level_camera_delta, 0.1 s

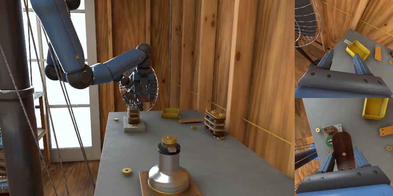R -21 203 1052, -3 97 26, 99 0 12, 57. L -5 238 1297, 75 54 37, 47 -6 -88, 62. Base. Camera 1227, 0 20 98, 100 0 0

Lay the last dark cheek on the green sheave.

R499500501500500500489 L500500500 B500500500
